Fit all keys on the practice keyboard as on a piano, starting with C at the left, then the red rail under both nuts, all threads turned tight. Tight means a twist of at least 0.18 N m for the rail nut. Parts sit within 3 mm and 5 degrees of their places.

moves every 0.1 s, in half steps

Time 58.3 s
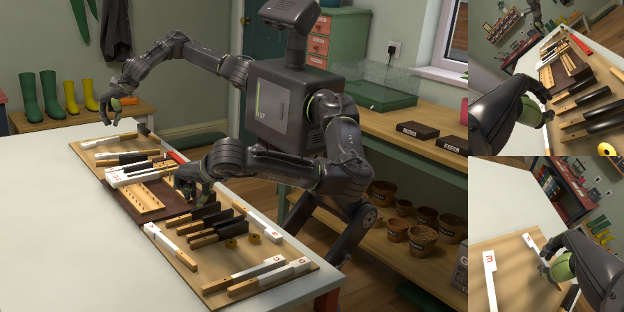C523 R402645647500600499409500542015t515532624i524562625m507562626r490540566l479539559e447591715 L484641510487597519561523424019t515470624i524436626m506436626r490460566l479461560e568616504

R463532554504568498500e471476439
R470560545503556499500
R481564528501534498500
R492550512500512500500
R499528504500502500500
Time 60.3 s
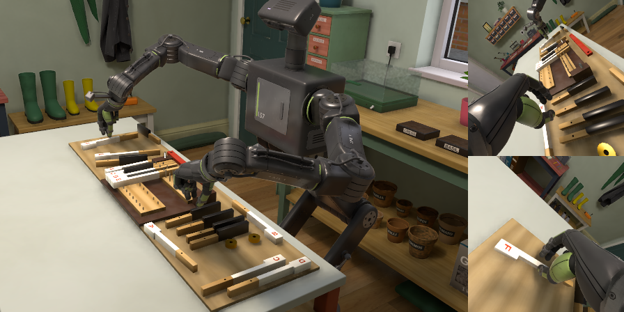C523 R395659659500600501439499579015t515532624i524562625m507562626r490540566l479539559e443594708 L484641510487597519561523424019t515470624i524436626m506436626r490460566l479461560e568616504

R499526502
R499524502
R499518502
R499510502
R499506502
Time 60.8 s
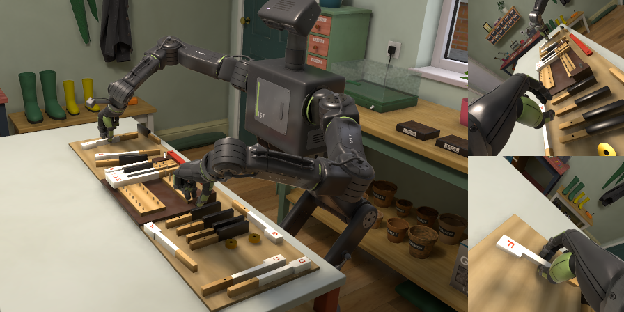C523 R395664659500600501439499579015t515532624i524562625m507562626r490540566l479539559e442595707 L484641510487597519561523424019t515470624i524436626m506436626r490460566l479461560e568616504

hold
Rt500504500i500495500m500494499
hold
Rt500504500i500495500m500494500
Rt500501500i500499500m500499500
Rt501507498i499497499m499498498r500500499l500500499
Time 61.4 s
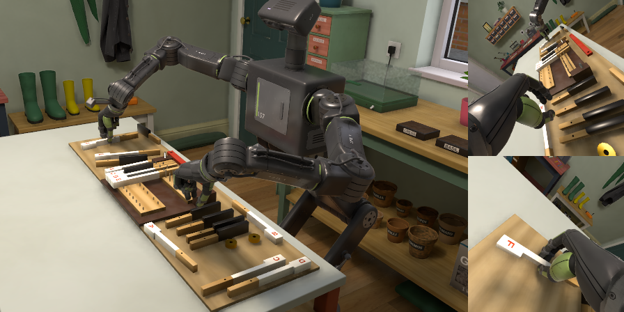C523 R395664659500600501439499579009t515533625i524558626m507558626r490540566l479539559e442595707 L484641510487597519561523424019t515470624i524436626m506436626r490460566l479461560e568616504

Rt501512496i499495498m499496497r500500497l500500497
Rt501515495i499494497m499494497l501500497
Rt501513495r500500497
Rt502513496i499493498m500493497r500500497l501501498
Rl500500498
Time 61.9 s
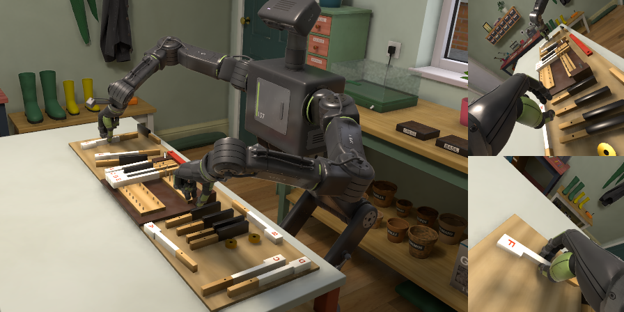C523 R395664659500600501439499579007t515536624i524558625m506558625r490540562l479540556e442595707 L484641510487597519561523424019t515470624i524436626m506436626r490460566l479461560e568616504

Rt501513496r500500497l500500498
Rl500500498
Rr500501497l500501498
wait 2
Rr499501499l500501498
hold
